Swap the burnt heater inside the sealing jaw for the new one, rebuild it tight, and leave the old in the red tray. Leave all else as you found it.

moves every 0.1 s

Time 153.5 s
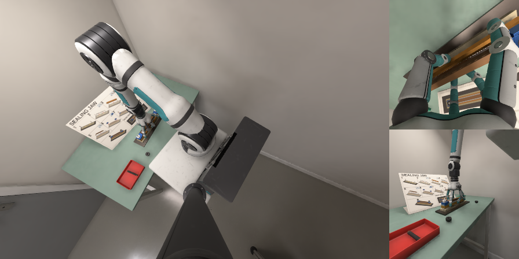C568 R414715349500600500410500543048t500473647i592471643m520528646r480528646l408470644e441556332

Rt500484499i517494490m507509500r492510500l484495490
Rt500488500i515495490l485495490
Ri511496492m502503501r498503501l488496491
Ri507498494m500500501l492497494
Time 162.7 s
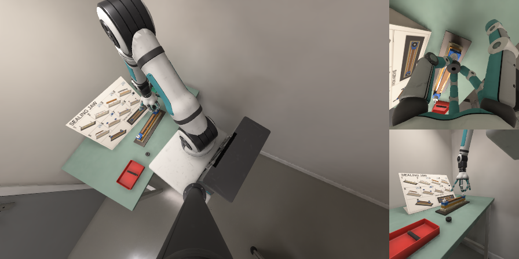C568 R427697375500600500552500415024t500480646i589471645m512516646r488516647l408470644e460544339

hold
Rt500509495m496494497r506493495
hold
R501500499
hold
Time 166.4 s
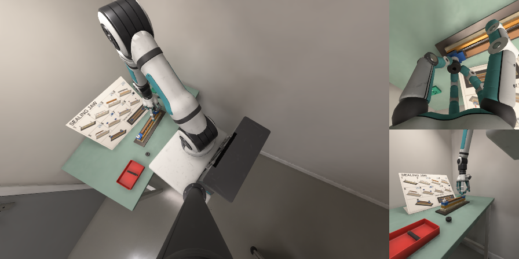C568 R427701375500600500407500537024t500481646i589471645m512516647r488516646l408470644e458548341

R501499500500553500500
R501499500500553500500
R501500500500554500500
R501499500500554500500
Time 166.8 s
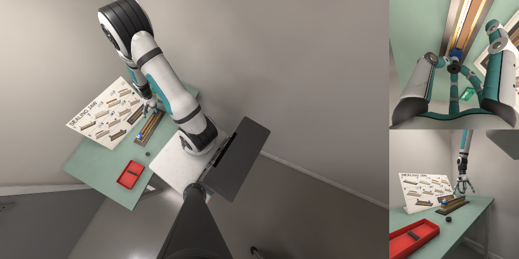C568 R427701375500600500461500592024t500481646i589471645m512516647r488516646l408470644e458548341

R501499500500553500500
R501500500500553500500
R502499500500553500500
R502499500500553500500
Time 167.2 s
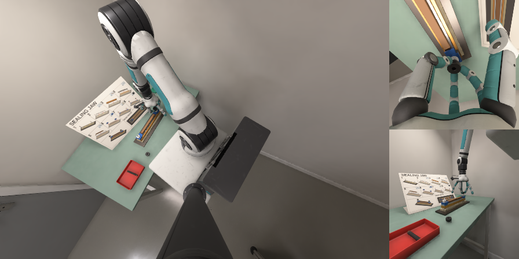C568 R427701375500600500537500593024t500481646i589471645m512516647r488516646l408470644e458548342

R501500500500553500500
R501499499501553500500
R501499499501553500500
R501500500500553500500
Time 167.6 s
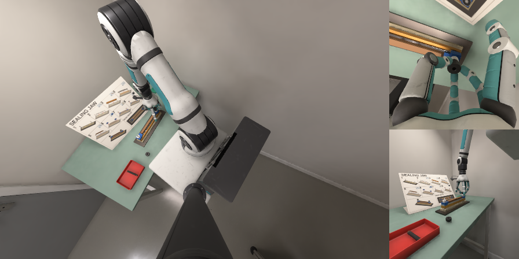C568 R427701375500600500592500540024t500481646i589471645m512516647r489516646l408470644e458548341

R501499500500553500500t500508496m493494496
R501499499500553500500
R501499499500553501500
R501499500500553501500
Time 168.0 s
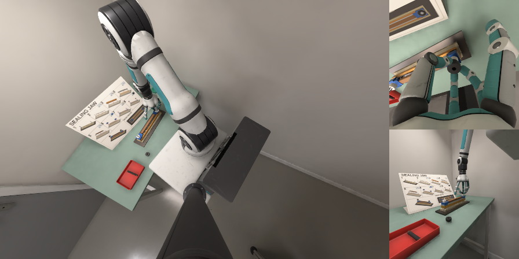C568 R427701375500600500593500463024t500481646i589471645m512516647r488516646l408470644e458548341

R501499499500540500500
R501499499500519500500
hold
hold
Rt500506497m495496497r503495497
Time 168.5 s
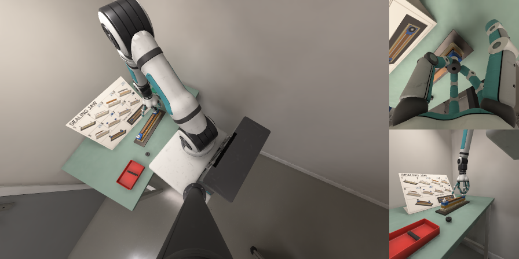C568 R427701375500600500580500440024t500480646i589471645m512516647r488516646l408470644e458548341

R501499500500499500500t500502499m499499499r501498499
R501499500500498500500t500499500m500501500r500501500
R501499499500496500500r500501500
R501499499500491500500t500499500m501501500r500501500
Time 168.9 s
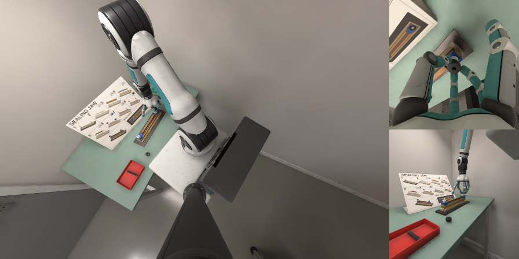C568 R427701375500600500583500444027t500479646i589471645m513517647r488517647l408470644e458548341

R501500500500484500500r499501500
R501500500500469500500t500497500i502499499m502503500r498503500l499500499
R501499500500455500500t500496500m502503500r498503500
R501499500500449500500t500496500
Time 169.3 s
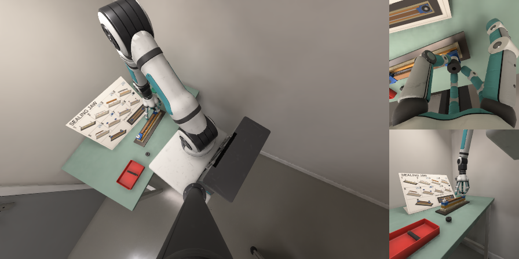C568 R427701375500600500600500492033t500475646i590471644m514519647r486520647l408470644e458548341

R501499500500448500500t500499500i508498496m501502500l492497496
R501499499500447500500i515495491r499501500l488496493
R501499499500447501500i516495490l487496491
R501499500500447501500t500499500i514495490l493498494
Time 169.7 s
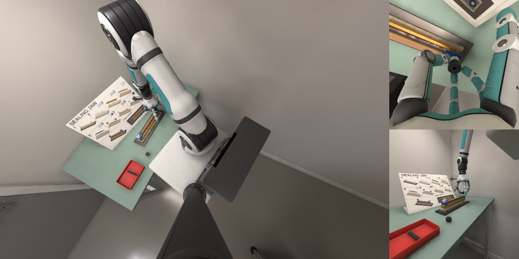C568 R427701375500600500577500564035t500475646i605466636m515521647r485521647l397466637e458548341

R501499501500447500500i509497493l495498496
R501499500500447500500i506498495l495498495
R501500500500447500500l496499496
R501499500500447500500l496499497
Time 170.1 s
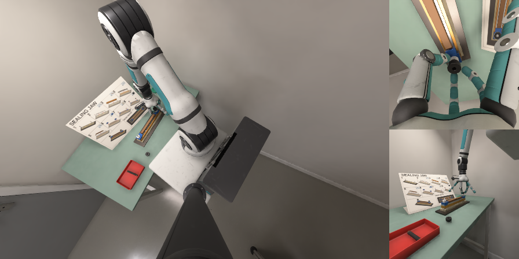C568 R427702375500600500509500600036t500474646i612463630m515521647r485521647l395466636e458548341

R501499500500447500500i501500499l495499496
R501499500500447500500l496499496
R501500499500447500500l496499497
R501499500500447500500l495498495
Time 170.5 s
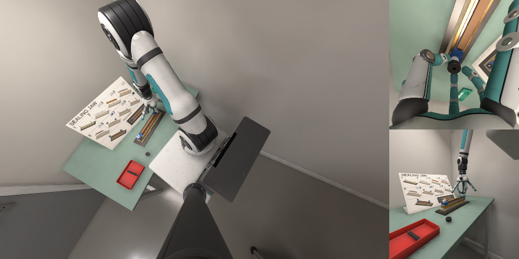C568 R427702375500600500436500577036t500474646i613464629m515521647r485521647l391465633e458548341

R501499500500447500500
R501499500500447500500l497499497
R501499499500447500500
R501499500500447500500
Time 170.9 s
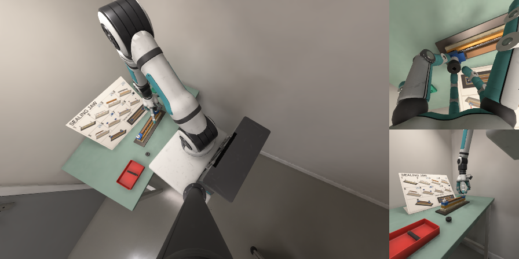C568 R427701375500600500400500509036t500474646i613464629m515521647r485521647l387463629e458548341

R501499500500447500500
R501499500500447500500
R501499499500447500500
R501499500500447500500
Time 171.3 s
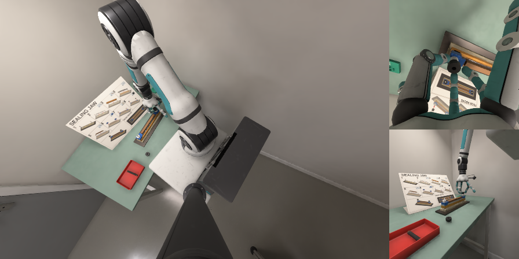C568 R427701375500600500423500436036t500474646i613464629m515521647r485521647l387464629e458548341

R501500500500447500500
R501500500500447500500
R501499499500447500500
R501499499500447500500
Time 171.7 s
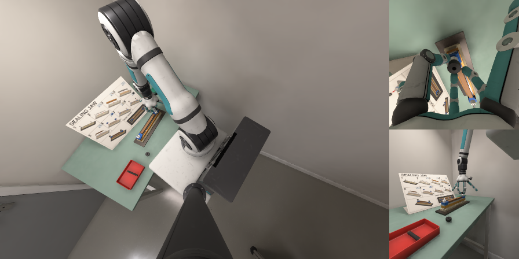C568 R427701375500600500490500400036t500474646i613464629m515521647r485521647l387464629e458548341

R501499500500448500500
R501499500500448501500
R502499500500461501500
R502499500500481500500
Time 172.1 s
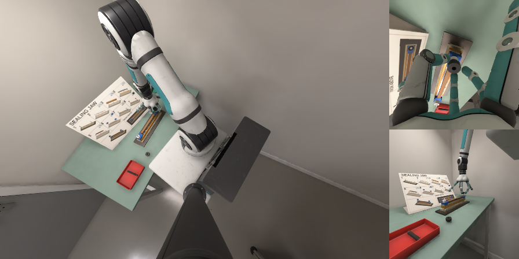C568 R427701375500600500551500414036t500474646i613464629m515521647r485521647l387464629e458548341

hold
hold
Rm499499500r500499500
Rt500503500m497496500r503497500
R501499499500501500500t500504500r503496500
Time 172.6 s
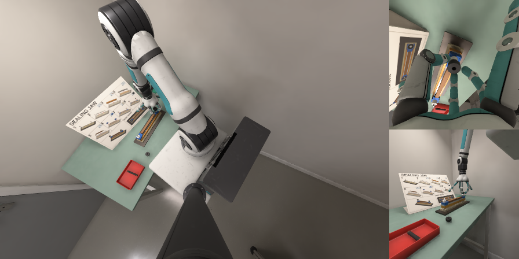C568 R427701375500600500553500415034t500474646i613464629m514520647r485520647l387464629e458548341

R501499499500502500500t500504501m497496500r503496500
R501499500500504500500t500504501r502496500
R501500500500509500500t500501499m499498499r501498499
R501500500500516500500t500504497i497501503m497496497r503496497l503501503
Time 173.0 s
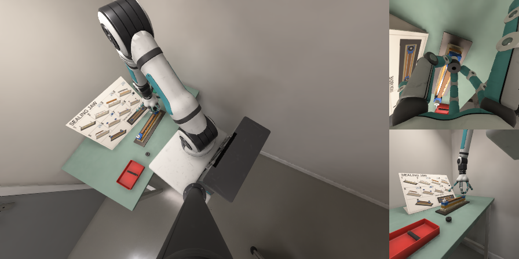C568 R427701375500600500546500411027t500478647i613464629m512517647r488517647l387464629e458548341

R501500500500531501500t500508495i494502505m495493495r504493495l506502505
R501499500500545501500m494494496r504493496l506502505
R501499500500551500500t500508496i494502505r503492496l506502505
R501499500500553500500i494502505l506502505
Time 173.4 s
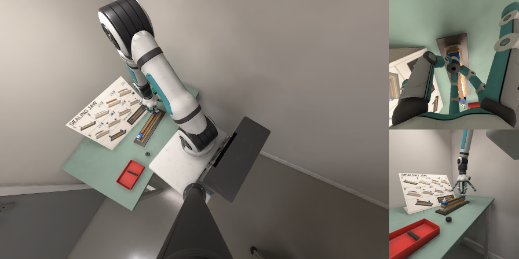C568 R427702375500600500490500401024t500479646i607466634m512515646r489517646l393465634e458548342

R501498500500553500500i494502505l506502505
R501498501500553500500i494502504l506502504
R501499501500553500500i494502504l506502504
R501499500500553500500i494502504l507502504
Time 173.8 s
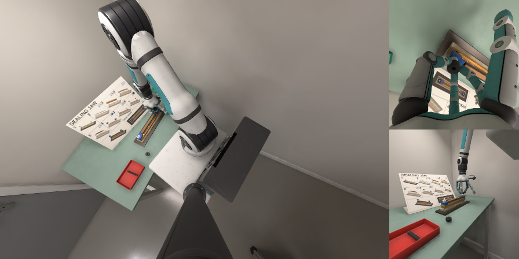C568 R427702375500600500423500437024t500479646i600468640m511515646r489517646l400468640e458548342

R501499500500553500500i493502504l507502504
R501499500500553500500l506502504
R502498500500553500500l506502503
R502498500500553500500i497501501l504501502
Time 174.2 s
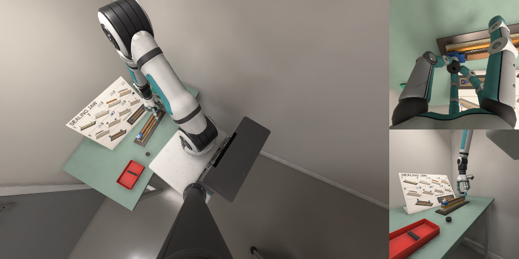C568 R427702375500600500400500509024t500479646i593470643m511515646r489517646l408470644e458548341

R502499500500553500500
R502499500500553500500i497501501l501500500
R502499500500553500500
R502499499500553500500
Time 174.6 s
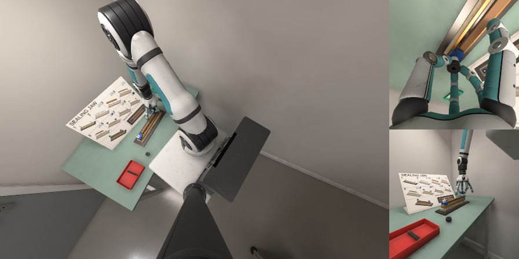C568 R427702375500600501436500577024t500479646i590471645m511515646r489517646l411471645e458548341

R502499499499553500500
R502499499499553500500
R502499499500554500500
R502499499500554500500
